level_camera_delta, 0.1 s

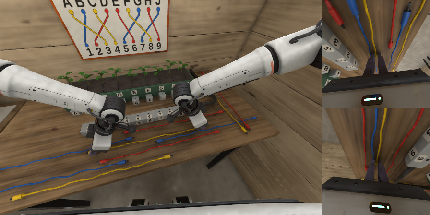R 196 444 282, 50 86 11, -24 2 97, 12. L -279 445 164, -56 82 -15, 26 0 -97, 11. Base. Camera 463, 0 74 67, 100 0 0

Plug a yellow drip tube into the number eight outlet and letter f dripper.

R497479503502502508488 L502477502503498493489 B500500500
